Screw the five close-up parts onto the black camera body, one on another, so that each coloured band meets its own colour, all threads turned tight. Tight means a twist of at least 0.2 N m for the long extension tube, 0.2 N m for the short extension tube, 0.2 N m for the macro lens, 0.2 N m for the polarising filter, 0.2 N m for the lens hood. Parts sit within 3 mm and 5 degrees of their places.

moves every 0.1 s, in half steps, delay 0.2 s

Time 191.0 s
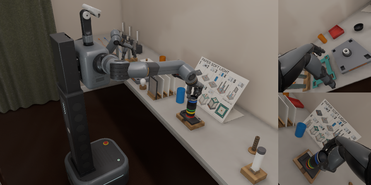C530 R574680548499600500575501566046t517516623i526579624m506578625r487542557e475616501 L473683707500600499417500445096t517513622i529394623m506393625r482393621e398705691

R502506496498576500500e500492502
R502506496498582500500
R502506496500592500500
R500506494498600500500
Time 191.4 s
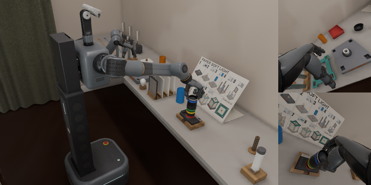C530 R574680549499600500600501507046t517516623i526578624m506578625r487542557e473612502 L473683707500600499417500445096t517513622i529394623m506393625r482393621e398705691

R500506496498604500500
R500506496498606502500
R500506496498604502500
R500504498496598502500t501525495m500489497r500501500
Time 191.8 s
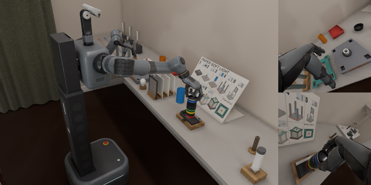C530 R574680549500600502577501437046t517515624i526577624m506577625r487542557e487614507 L473683707500600499417500445096t517513622i529394623m506393625r482393621e398705691

R500504498496586502500
R500504498498572502500
R500502498498554502500
R502502498498542502500t508525495
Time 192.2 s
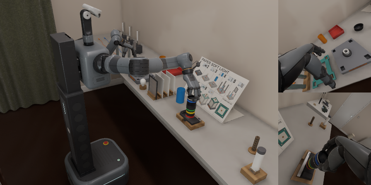C530 R574680549501600501519501402046t512515623i526577624m506578624r486543557e501617515 L473683707500600499417500445096t517513622i529394623m506393625r482393621e398705691

R502502498500538502500
R502502496500532502500t510525495
hold
Rt511526495i499491499
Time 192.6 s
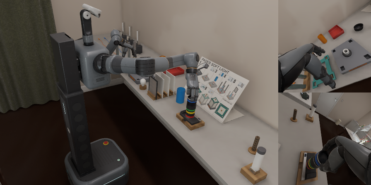C530 R575680548500600501491501400045t510515623i526576624m506578624r486543557e506619519 L473683707500600499417500445096t517513622i529394623m506393625r482393621e398705691

hold
hold
R500502498500496500500t505516498i500495499m500493498
R500500498500490500500t500503500i500499500m500499500
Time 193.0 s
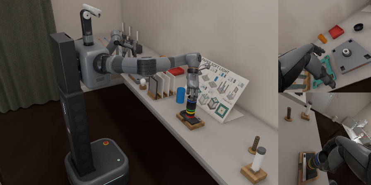C530 R575681548500600500484500401045t515515623i526575624m506578624r486543557e507619520 L473683707500600499417500445096t517513622i529394623m506393625r482393621e398705691

R500500498500490500500t499499500i500501500m500501500
R500498498500492500500t498499500i500501500m500502500
R500482500500492500500t499499500i500502500m500502500
R498464504500490500500t499499500i500503500m500503500
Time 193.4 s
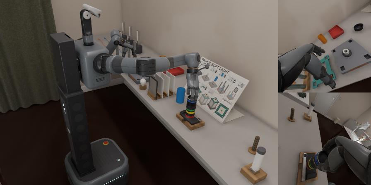C530 R575680548500600500490500400048t515513624i526576625m506578625r486543557e506619519 L473683707500600499417500445096t517513622i529394623m506393625r482393621e398705691

R493452532500484500500t500494500i501508500m500507500r500499503
R488450566500480500500t502489500i501513500m500512500r500498506e510488514
R483452593500474500500t502489500i501512500r500497507e519490525
R480454609500472500500t502493500r500498506e527486537
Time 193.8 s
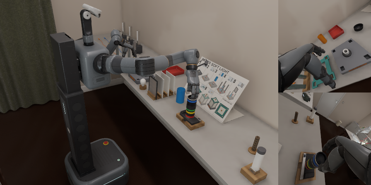C530 R574672553500600500501500400057t514510624i527582625m506584625r487542558e506617519 L473682707500600500417500445096t517513622i529394623m506393625r482393621e398705691

R476456615500470500500r500499504e528476547
R476458617500470500500i500501500r500500503e528468555
R476464617500470500500e528468561
R478468619500470500500e528470567
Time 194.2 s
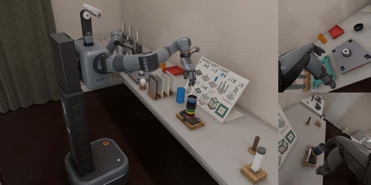C530 R569662577500600500523500403075t516501624i528592625m506592625r487540565e512612529 L474683707500600500417500445096t517513622i529394623m506393625r482393621e399705691

R478472619500470500500e520460573
R476478619502470500500e509446580
R476482621502470500500e499438588
R476488623502472500500e491440596
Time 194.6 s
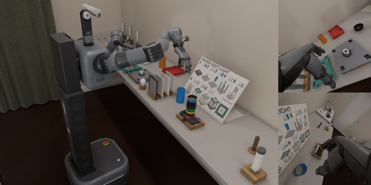C530 R565656603500600499545499410075t516500624i528592625m506592625r487540567e516603545 L474683707500600500417500445096t517513622i529394623m506393625r482393621e398705691

R476498623502472498500e495462594
R478510621500470498500e501486588
R478526617500470500500e505504586
R478540613502470500500e505516584
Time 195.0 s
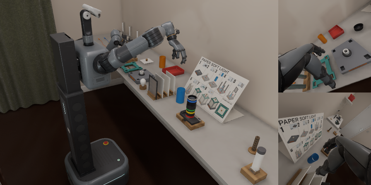C530 R559655631500600500563500422075t516500624i528592625m506592625r487540567e515594567 L473682707500600500417500445096t517513622i529394623m506393625r482393621e398705691

R480558607502470500500e505526578
R483572597502470500500e506534572
R487590582502470500500
R490604568502470498500
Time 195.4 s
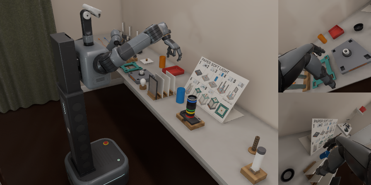C530 R554665655500600499579500439075t516500624i528592625m506592625r487540567e516599585 L473683707500600500417500445096t517513622i529394623m506393625r482393621e398705691

R494614550502470498500
R497618534500470500500
R497608520502474500500
R500594510502478500500
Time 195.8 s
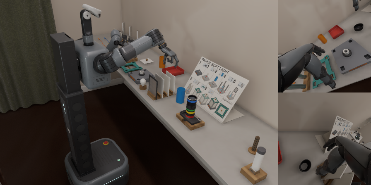C530 R552688669500600499591500459075t516500624i528592625m506592625r487540567e519611594 L473683707500600500417500445096t517513622i529394623m506393625r482393621e398705691

R502570504502484500500
R502546498502490500500
R500522498
hold
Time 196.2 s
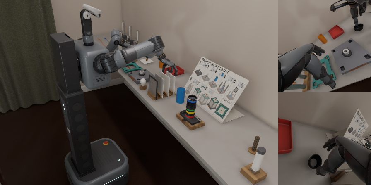C530 R551706672499600500596500473075t516500624i528592625m506592625r487540567e521619595 L474683707500600499417500445096t517513622i529394623m506393625r482393621e398705691

hold
hold
R498514502t500505500i500496500m500496500
R496530506
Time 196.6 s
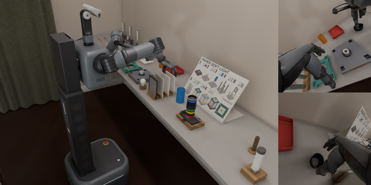C530 R551708671500600500597501474075t516500624i528592625m506592625r487540567e521619595 L473683707500600499417500445096t517513622i529394623m506393625r482393621e398705691

R496540506e497520516
R498538502500500498500t501505500i500497500m500497500e498516514
R500530500t500501500i500499500m500499500e498512510
R500518500e500510502
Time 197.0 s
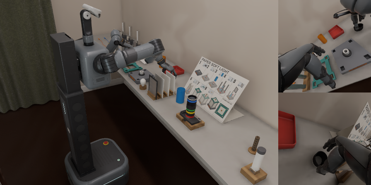C530 R550715672500600500597500474066t517505624i527588625m506588625r487540567e521623598 L473683707500600499417500445096t517513622i529394623m506393625r482393621e398705691

Ri500501500e500504500
Rt500499500
hold
hold
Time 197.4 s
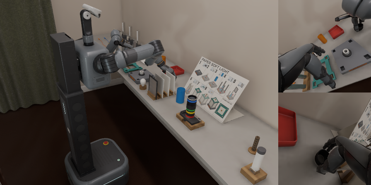C530 R550718672500600500597500474065t517506624i527588625m506588625r487540567e520624599 L473683707500600499417500445096t517513622i529394623m506393625r482393621e398705691

R500502498t500504500i499495500m500495500
R500504498
R500504500t500504500i500495500m500495500
Rt500504500i500495500m500495500
Rt500504500i500495500m500495500
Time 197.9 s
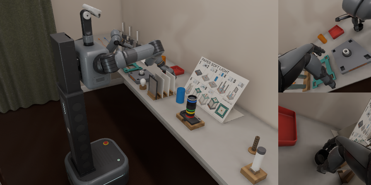C530 R550718672500600500597500474058t517509624i527583625m506583625r487540567e521625599 L473683707500600499417500445096t517513622i529394623m506393625r482393621e398705691

R500500500t500504500i500495500m500495500
Rt500499500i500499500m500501500
Rt500507500i500497500m500497500r500500499
Rt501515498i500494499m500494498r500500497
R500498500t501522497i499491499m500490498
R502488498r500500497
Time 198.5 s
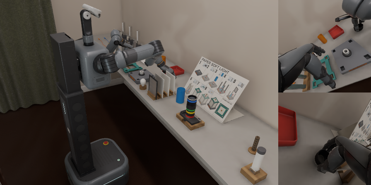C530 R550718672500600500597500474052t517511624i526579625m506580625r487540566e521625599 L473683707500600499417500445096t517513622i529394623m506393625r482393621e398705691

R504472498t501521497i499489499m500488498r500500497
R512450498t502520497r500500497
R522430495r500500497
R537412481500498502500e503454466
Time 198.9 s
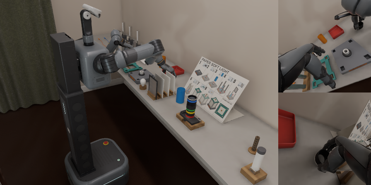C530 R552712672500600500597500474050t516512623i526579625m506579625r487540562e521622597 L473683707500600499417500445096t517513622i529394623m506393625r482393621e398705691

R547400468t502521497m500489497r500501497e502444454
R550400454500498500500
R550408438500496500500
R549420424500494500500r500501498
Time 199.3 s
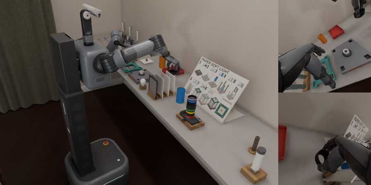C530 R562692666500600500597500475050t516512623i526579625m506579625r487541558e521611587 L473683707500600499417500445096t517513622i529394623m506393625r482393621e398705691

R547430414500490500500e497466408
R545440403498486502500e491472398
R539448397498482502500e486484391
R536456393500476500500e480494383
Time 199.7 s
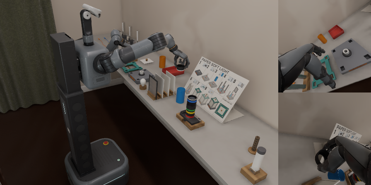C530 R572676647500600500599500483050t516512624i526578625m506579625r487542556e521604566 L473683707500600499417500445096t517513622i529394623m506393625r482393621e398705691

R534464391500470500500e472504381
R530470389500462500500e462512383
R526476389500456500500
R522482393500450500500
